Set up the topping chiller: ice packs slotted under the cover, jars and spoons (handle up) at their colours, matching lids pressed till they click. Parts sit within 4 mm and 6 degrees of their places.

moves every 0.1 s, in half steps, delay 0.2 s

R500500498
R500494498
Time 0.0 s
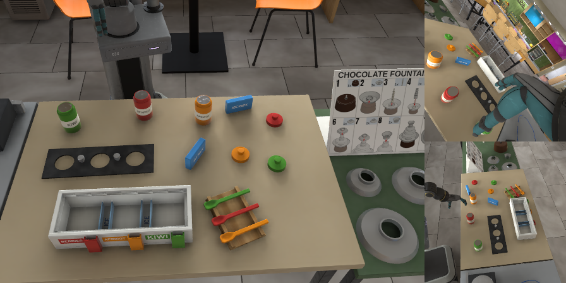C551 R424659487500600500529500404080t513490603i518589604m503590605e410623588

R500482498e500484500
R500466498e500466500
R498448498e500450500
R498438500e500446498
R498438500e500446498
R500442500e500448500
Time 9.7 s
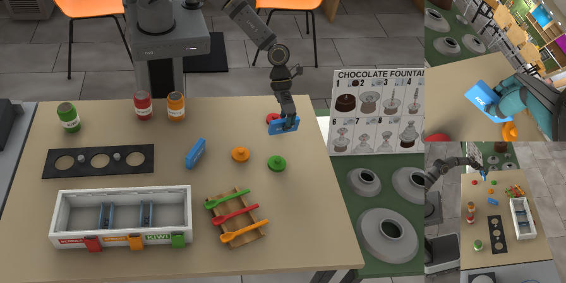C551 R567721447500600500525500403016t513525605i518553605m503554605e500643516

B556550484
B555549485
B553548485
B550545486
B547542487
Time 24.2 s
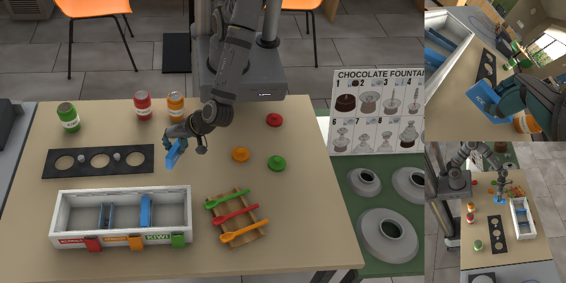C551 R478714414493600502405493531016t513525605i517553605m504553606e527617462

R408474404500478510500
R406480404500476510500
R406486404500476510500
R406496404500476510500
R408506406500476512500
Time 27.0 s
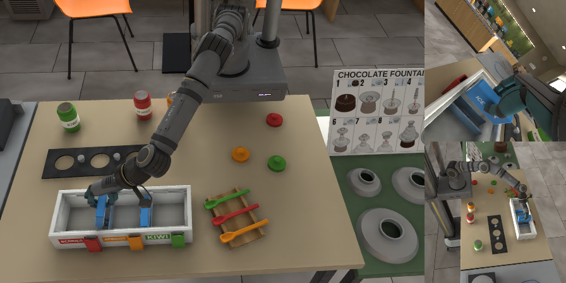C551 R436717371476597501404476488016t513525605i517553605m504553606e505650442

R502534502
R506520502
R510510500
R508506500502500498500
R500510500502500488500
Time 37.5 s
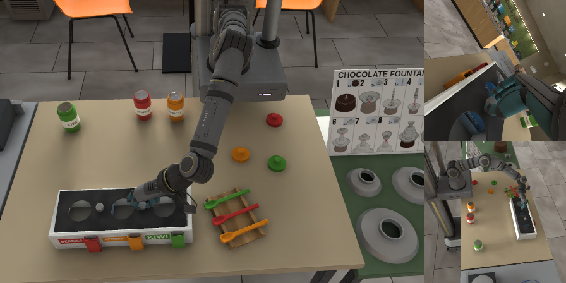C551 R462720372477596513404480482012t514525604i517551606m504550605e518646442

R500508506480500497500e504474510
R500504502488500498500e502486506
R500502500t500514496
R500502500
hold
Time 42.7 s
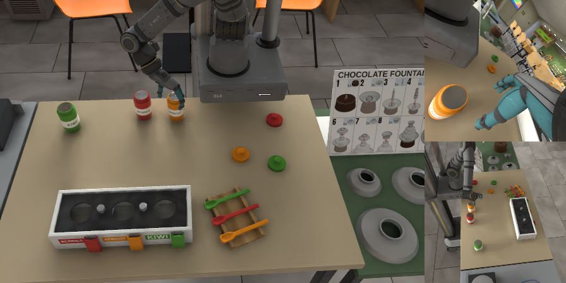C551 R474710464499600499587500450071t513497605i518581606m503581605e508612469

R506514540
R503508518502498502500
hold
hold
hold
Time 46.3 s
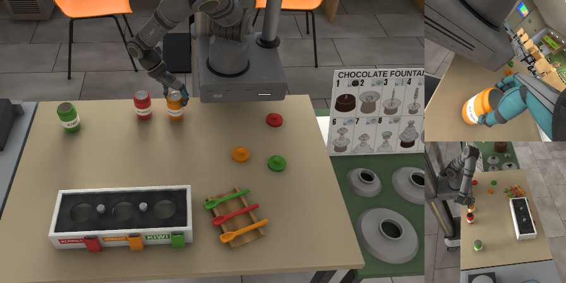C551 R476723477501600501590500457051t513504605i518568605m503569605e499619464

R498466490498506500500
R493448466498516502500
R485440439498526504500
R478440409498532504500
R473444391496536504500
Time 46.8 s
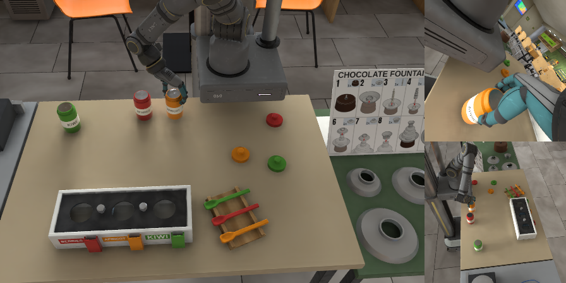C551 R475718474500600500588500452051t513504605i517568606m503568605e501616466

R473450381496534502500
R471454375496534502500
R471458373496532502500
R469462373496532504500
R469466373496532504500
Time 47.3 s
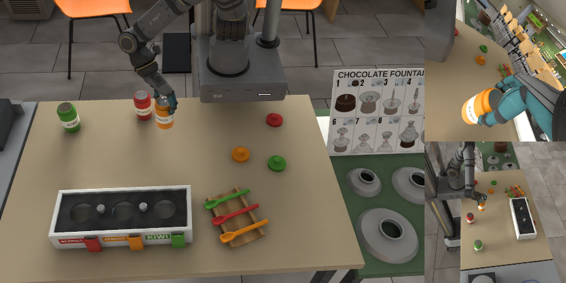C551 R469707450497600499574501432051t513504605i517568606m503568605e510611470

R469468371496530504500e515520467
R469470371498530504500
R469474371498530504500
R469476369496532504500
R469480369496532504500
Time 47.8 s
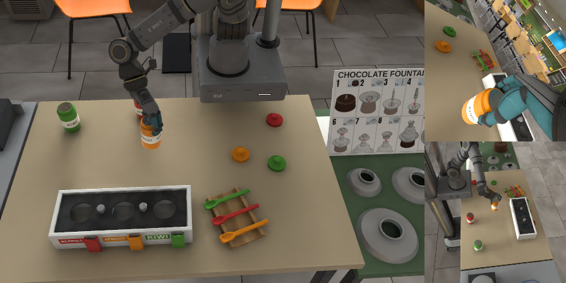C551 R463700423494600499556502418051t513504605i517568606m503568605e513614465

R469482369496532504500
R469488369496532504500
R469494369496534504500
R467500371496536504500
R469512379496536506500t499519498i500488498m501493498
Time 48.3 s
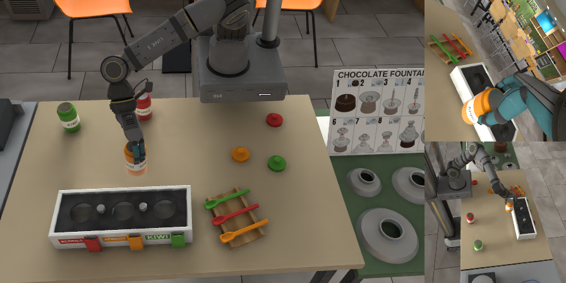C551 R457696396492600499536502407051t513504605i517568606m503568605e513622456

R472524393496536506500
R481534421496530504500
R486536451496524504500
R491528478
hold
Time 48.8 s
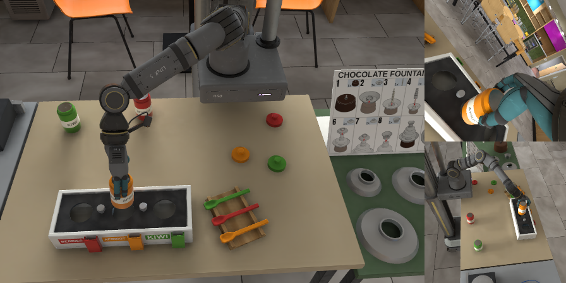C551 R451699373489599499512501401051t511504605i518567605m503568605e510635447

hold
Rt502520499m501493499
R500500500
R500500500
R500508500498500500500
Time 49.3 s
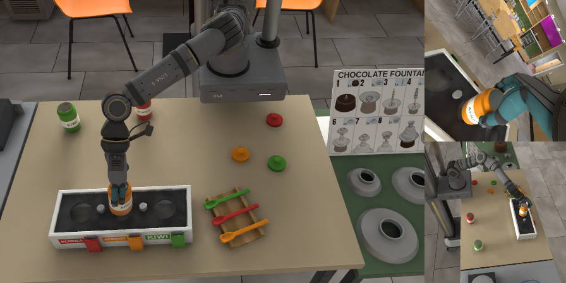C551 R451702371488599499508500400051t512504605i518567605m504568605e510637446

R500518502
R500524502
R502522502498500502500
R506518502
R512514502500500500500
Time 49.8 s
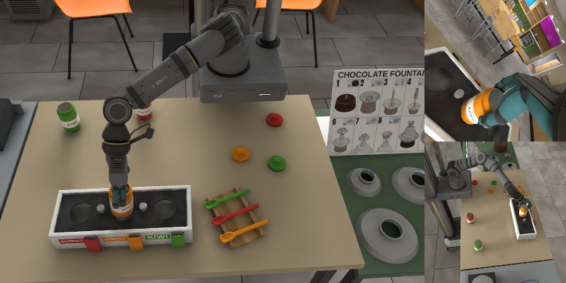C551 R451705371488599498508499400051t512504605i518567605m504568605e510638445

R508516502500500496500
R498520500502500492500
R486536499501500484500
R478550497501500478500
R482562499501500482500
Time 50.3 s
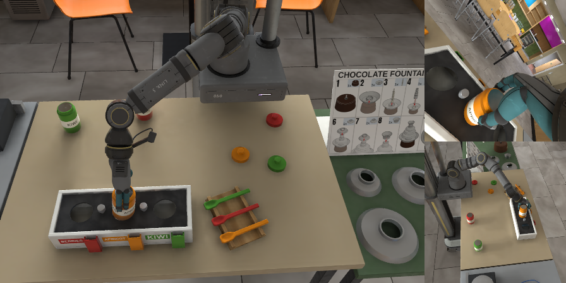C551 R452710372490599498508499400051t512504605i518568605m504568605e510639445

R490564500t503520499m500493499
R498546500500500496500
hold
R500504500
hold
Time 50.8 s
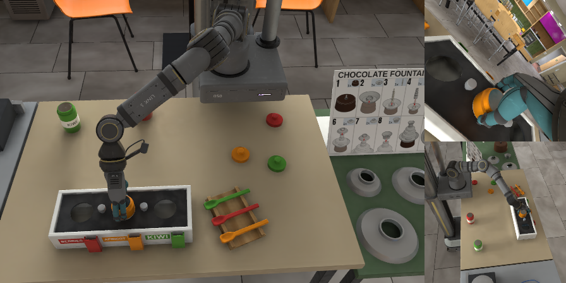C551 R449721371499600499508499400051t514504605i518568605m504568605e502648443

hold
R500502500t500510500i499494499m500497499
R500504500t500499500i500499500m500499500
R500502500i500501500m500501500
Rt500499500i500501500m500502500
Rt500499500i500502500m500503500
R500494500t500498500i500503500m500503500
R500476500t500494500i500510500m500509500
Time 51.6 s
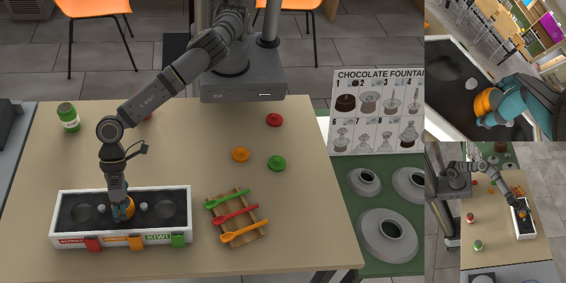C551 R449722371500600499508499400056t514501605i518570605m503570605e502648443

R500454504t499497500i500506500m500506500
R501434524500496500500t499495500i500507500m500508500
R498424552500492500500t499499500i500504500
R498432588500488500500t500501500
R499448616502488500500e525424533
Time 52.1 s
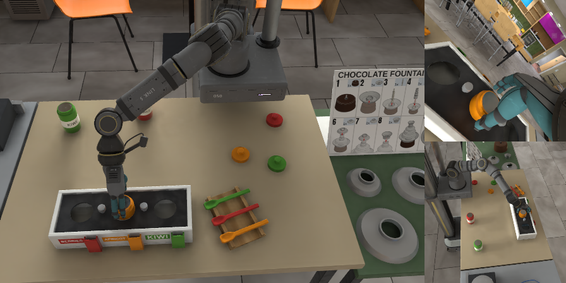C551 R449714373500600498509498400071t513495605i518579605m503579605e503645444

R499468632502488500500e523430535
R500480640502488500500
R500490642502486500500
R498496644502488500500
R498502644502488500500
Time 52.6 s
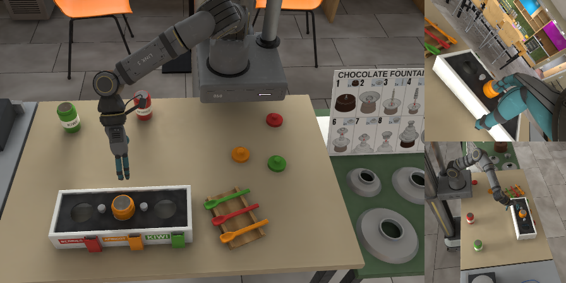C551 R449705398499600498517499401071t513497605i518581605m503581605e508629451

R498504644502488498500
R498506644502488498500
R498508642502488498500
R498512642502488500500
R498514642502488500500e471492521
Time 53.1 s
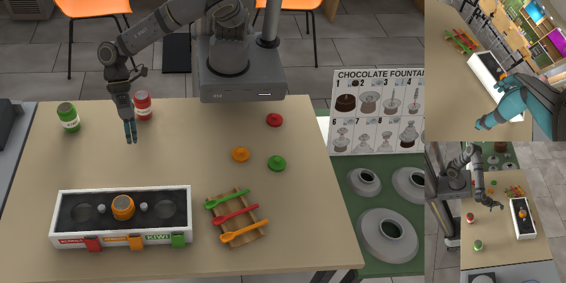C551 R448706428500600499526499403071t513497605i518581605m503581605e506620460

R498516642502488500500
R498518640502488500500
R500522636504486500500
R499524628504486500500
R500526602502488500500
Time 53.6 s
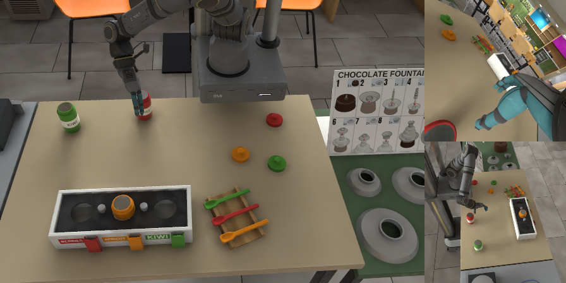C551 R448709458499600499534499406071t513497605i518581605m503581605e499617465

R499522572502490500500
R500516540
hold
hold
hold
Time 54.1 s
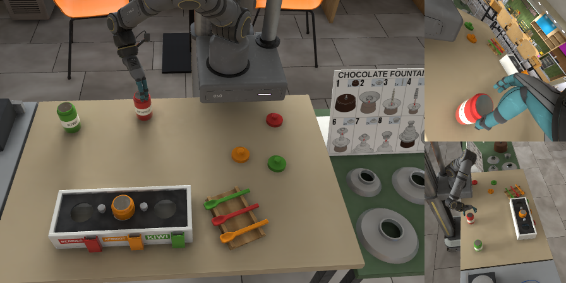C551 R448713476499600500541500409071t513497605i518581605m503581605e489620468

R500520496500500498500
R500540496t500502500i500498500m500497500
R500554496t500504500i500495500m500495500
R500552498m500495500
R500536498t499504500i500495500m500495500
Rt499504500i500495500m500495500
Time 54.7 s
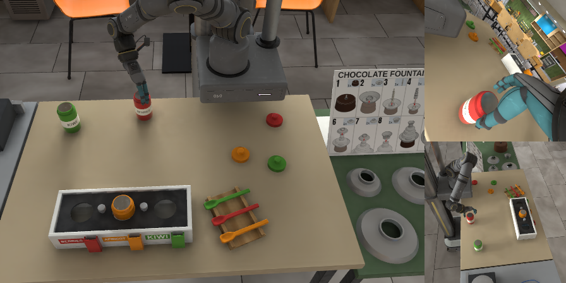C551 R448719476500600500541500409067t513499605i518579605m503579605e486624467

Ri500495500m500495500
Rt500503500i500495500m500495500
Rt500503500i500495500m500495500
Rt500498500i500501500m500495500
Rt500506500i500497500m500499500
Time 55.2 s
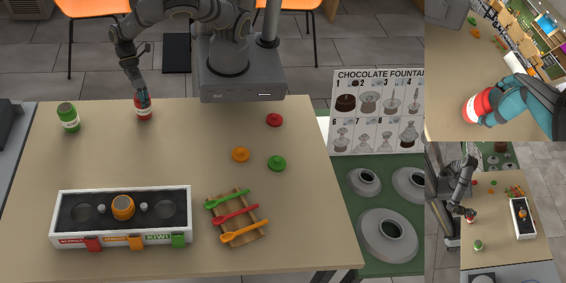C551 R448723476500600500541500409054t512504605i518571605m503571605e484626466

Rt501515499i499492499m500498499
Rt501522499i499487499m500495499
Rt501519499
Rt501520498i500486499m501492499
R500496498
R500486498
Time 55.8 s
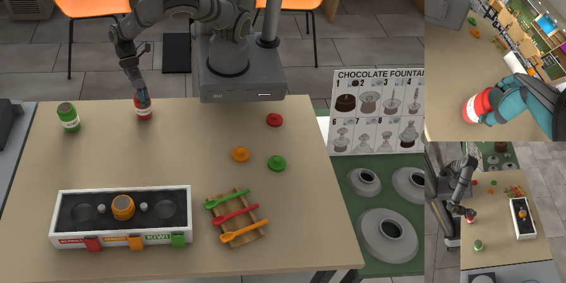C551 R448723476500600500541500409051t513506605i518570605m503570605e484626466

R500474498
R502466500
R502466500
R502474500
R500484498
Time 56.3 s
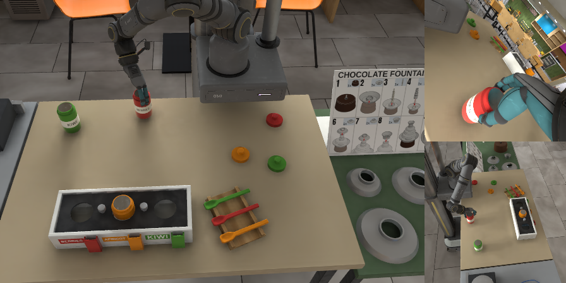C551 R448720476500600500541500409051t513506605i519569606m504569605e485624466

hold
hold
hold
B500499500
B500490500
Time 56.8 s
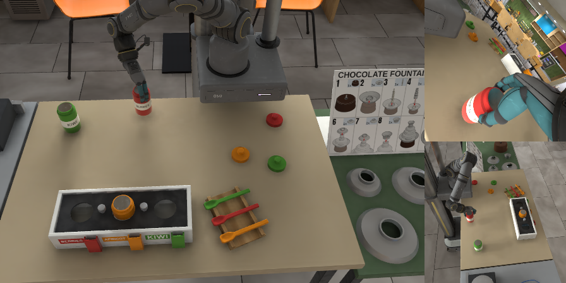C551 R448717476500600500541500409051t513506605i519569606m504569605e487622467

B500475500
B501459500
B501449500
B501447500
B500454500
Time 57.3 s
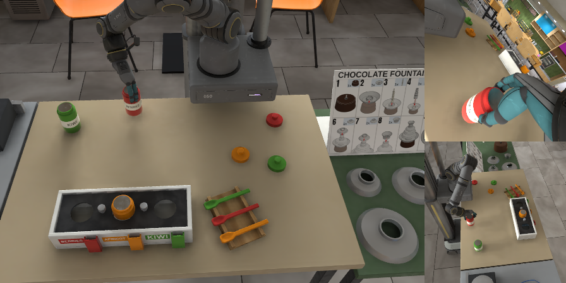C551 R437717475500600500541500409051t513506605i519569606m504569605e478622466

B500468500
B500485500
hold
hold
hold
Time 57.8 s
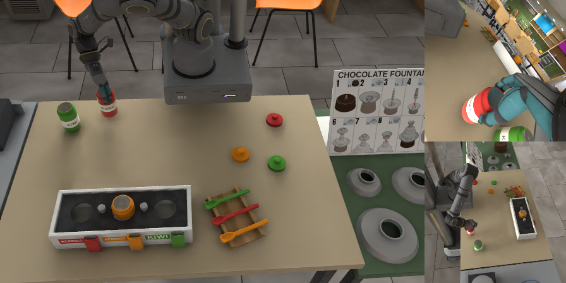C551 R419717473501600500541500409051t513506605i519569606m504569605e459622464

hold
hold
hold
R502480496
R502462488500502502500
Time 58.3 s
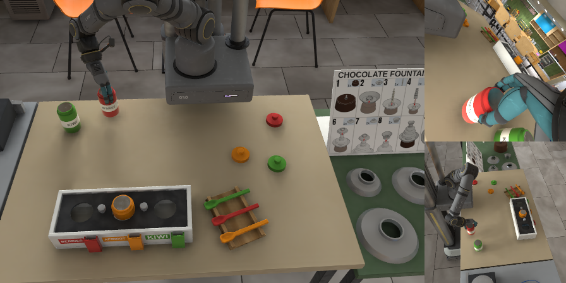C551 R420717473500600500541500409051t513506605i519569606m504569605e459622464

R502448458500506502500
R503446424498510504500
R504450394498512504500
R503456376498514504500
R505464368498512504500
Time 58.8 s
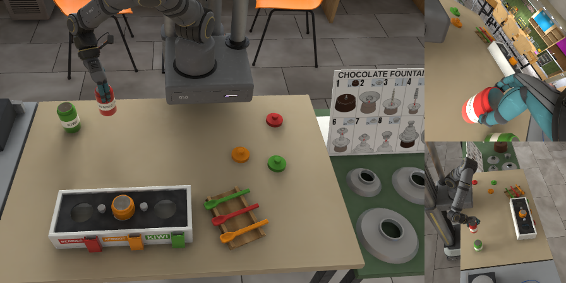C551 R420709466499600500538500407051t513506605i519569606m504569605e465618465

R504468366498512504500
R504474366498512504500
R504476364498512504500
R504480364498512504500e533516471
R504482364498510504500
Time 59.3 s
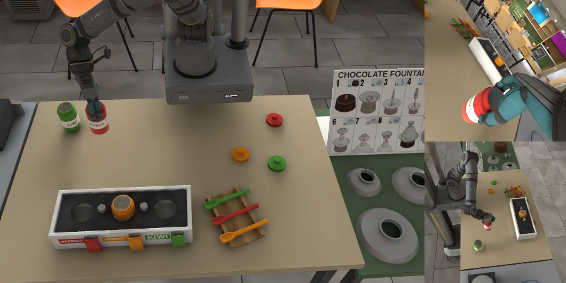C551 R421702438496600500529501404051t513506605i519569606m504569605e478614464

R506484364498510504500
R506486362498510504500
R504488362498512504500
R504492362498512506500
R502496364498512506500
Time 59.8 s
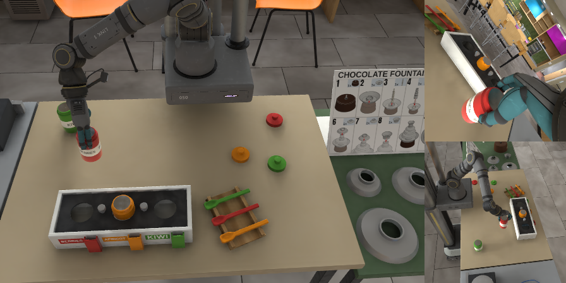C551 R422699409493600500522501402051t513506605i519569606m504569605e484618457

R504500364498512506500
R503506370496512504500
R503514380496512504500
R500522408498510504500
R499526438498508504500
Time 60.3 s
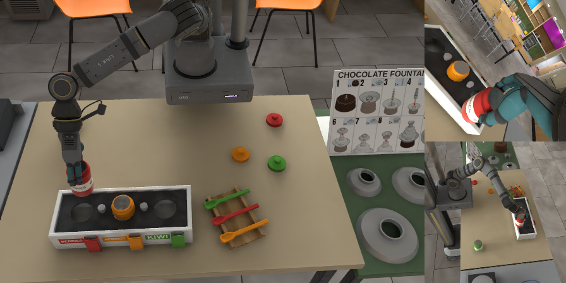C551 R423698380490600499513501401051t513506605i519569606m504569605e485629448

R499520468498506504500
hold
hold
R498500502
hold
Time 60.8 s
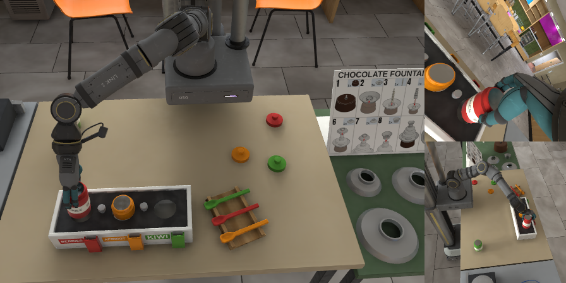C551 R423702369488599499508500400051t513506605i519569606m504569605e483637443

R498500502
R498506502
R496514504500500502500
R496520504
R498520502
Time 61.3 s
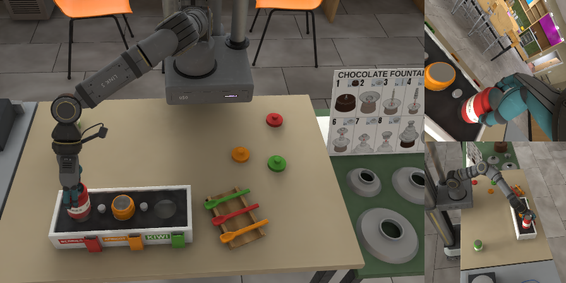C551 R423703370488599499508500400051t513506605i519569606m504569605e483637443

R506516502
R510514502
R508516500500500496500
R498520500500500492500
R486534499501500484500
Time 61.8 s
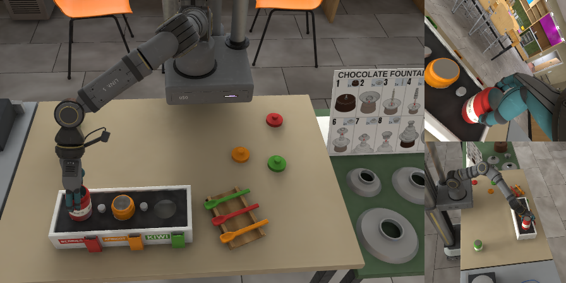C551 R423707370487599499508500400051t513506605i519569606m504569605e483638443

R478550499501500478500
R482562499501500482500
R490566500
R496546500
hold
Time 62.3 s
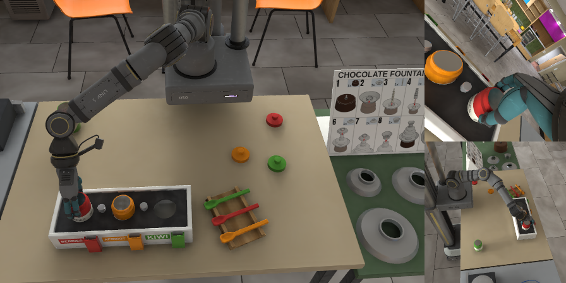C551 R421717370498600500508500400051t513506605i519569606m504569605e476644441

R500504500
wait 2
R500502500t501516499i499490499m500494499
R500504500t500505500i499497500m500498500
R500502500t500499500i500501500m500501500
Rt500499500i500501500m500502500
R500500500t500499500i500502500m500502500
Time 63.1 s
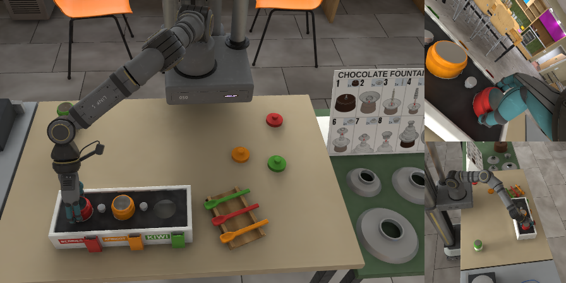C551 R421721370499600499508499400053t513504605i518570606m504569605e475647441

R500494500i500501500m500501500
R500476500t500497500i500504500m500504500
R498452504t500493500i500509500m500510500
R495420514500504498500t500494500
R489396528500506498500t500498500i499505500
R482388551500508498500
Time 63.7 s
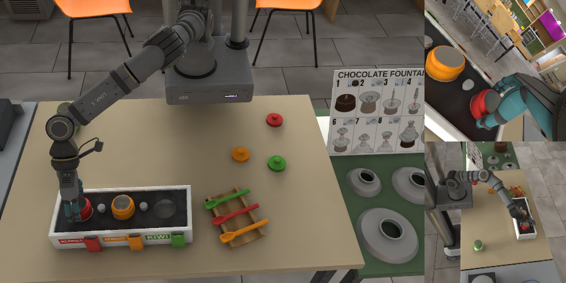C551 R421717370499600499508500400067t513498605i519578606m503578606e475646441

R473394575500510500500
R464416600500512500500e519434533
R459440616502512500500e513440535
R455464626502512498500e503450534
R451482630502512498500
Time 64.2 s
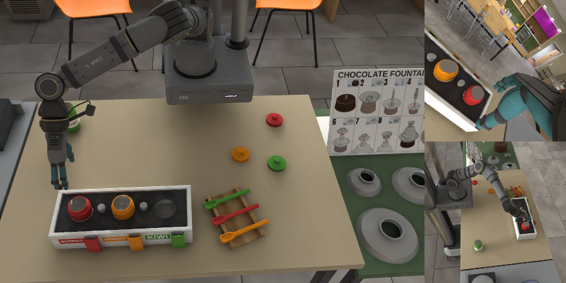C551 R416696384499600499501499400071t513498605i518581606m503581605e479632447

R451500634502512500500
R451512632502512500500
R451522632502512500500
R451528630500512500500
R453536630500512498500
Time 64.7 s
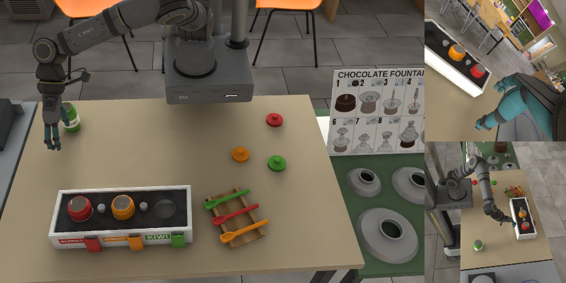C551 R406694412499600499492499400071t513498605i518581606m503581605e478623454

R455540628500512500500
R455546626502514500500
R457550622502514500500
R457554618502514498500
R460556608502512498500e436534511
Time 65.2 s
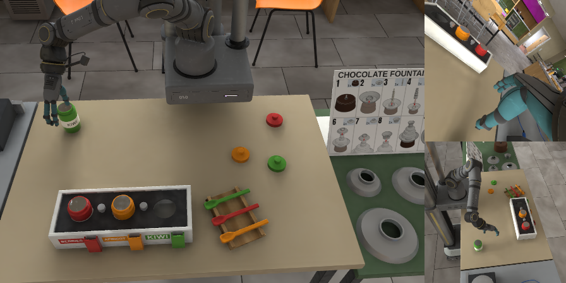C551 R396702439500600499483499402071t513498605i518581606m503581605e469622459

R469550585502510500500e448534508
R478542559500510500500
R489526532
hold
hold
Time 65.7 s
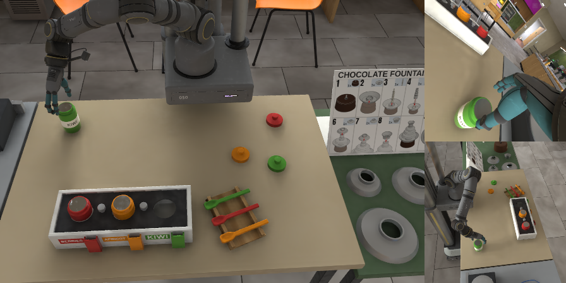C551 R388713458501600500474500403071t513498605i518581606m503581605e457628461

hold
R502518498502500502500
R502538498t500502500i500499500m500498500
R502552498t500504500i500497500m500495500
R502552498t500504500
R502536500t500504500i500497500m500495500
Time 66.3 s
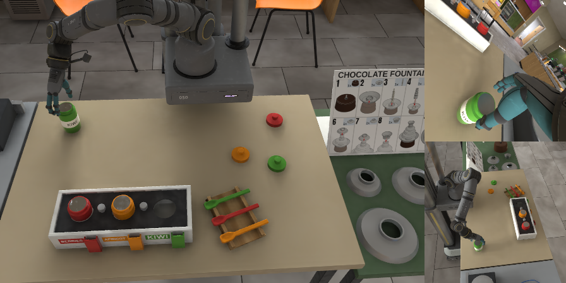C551 R388716460500600500473500404070t513498605i518580606m503581605e455629461

Rt500504500i500497500m500495500
R500504500t500504500m500495500
Rt500504500i500497500m500495500
Rt500501500m500495500
Rt500499500i500497500m500500499
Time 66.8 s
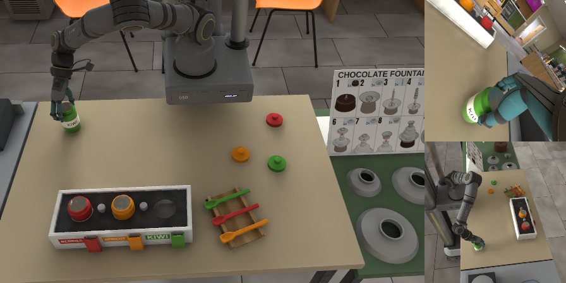C551 R388723460500600500473500404057t513504605i518576606m504573605e452633460

Ri500497500m500501500
Rt500499500i500497500
Ri500497500
Rt500504500i500499500m500498500
Rt500512500i500495500m500496499
R502496498t501519499i500490499m500494499
R502482498t501519499i500489499m500494499
R508462492500496502500t501519498i500487499m500492499
R525440475500490502500t501519498
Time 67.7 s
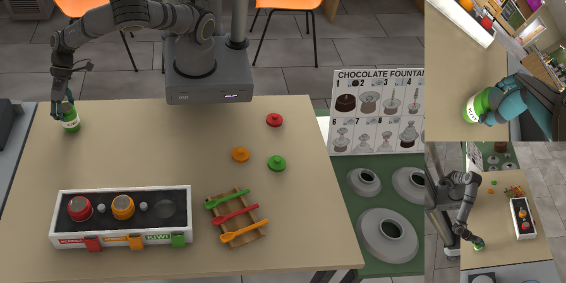C551 R388723459500600500474500404052t513506605i518571606m503571605e452633460

R546426454500484504500
R569428433500480504500
R583436421500480504500e592444496
R592446412500480502500
R594454410500480502500
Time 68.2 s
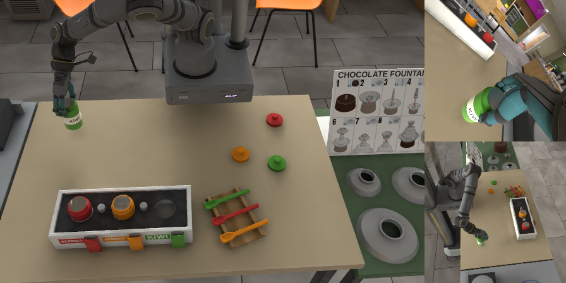C551 R396711452497600500482500402051t513506605i518571606m503570605e462624460

R596460406500480502500
R598464406500480502500
R598468406500480502500
R598472406498482502500
R598474406498482502500
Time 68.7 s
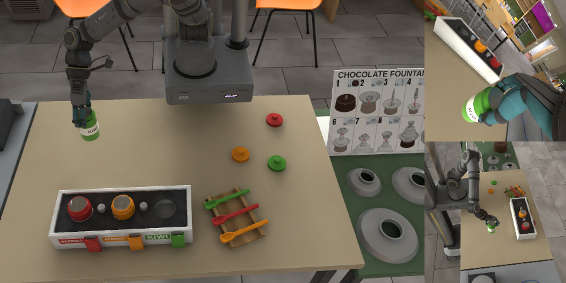C551 R417702432495600500497500400051t513506605i518571606m503570605e481614462

R598476404498482502500
R600480404500480504500e553494512
R598482404500480504500
R600486404500482504500
R600488404498482502500
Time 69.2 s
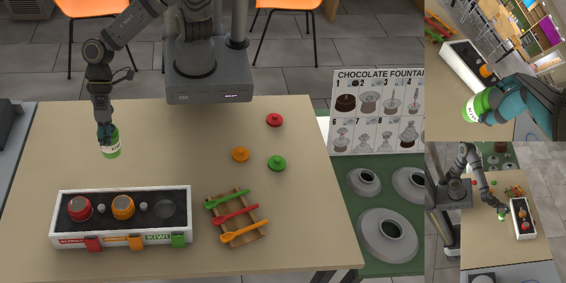C551 R438697412493600499511500401051t513506605i518571606m503570605e494610468

R600492404498480502500
R598494404498480502500
R598502404500480504500
R598508406498480504500
R592520410498478504500
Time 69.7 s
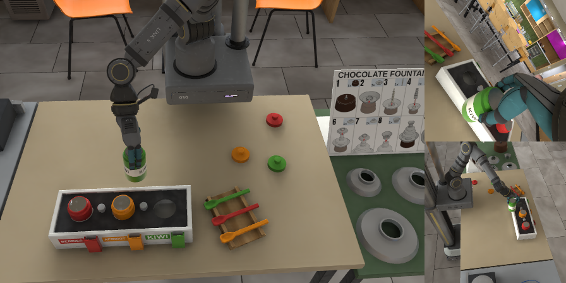C551 R459695392491600498524500403051t513506605i518571606m503570605e503612466

R583528421498478502500
R560536441500482502500
R537536464500486502500
R515526483
R506512494498496500500
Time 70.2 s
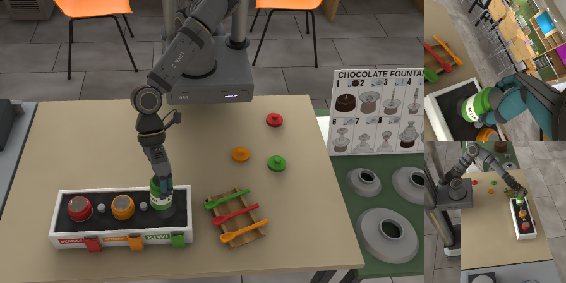C551 R476700375489599496538501408051t513506605i518571606m503570605e509620459

hold
hold
hold
Rt500519498i498487499m501492499
hold
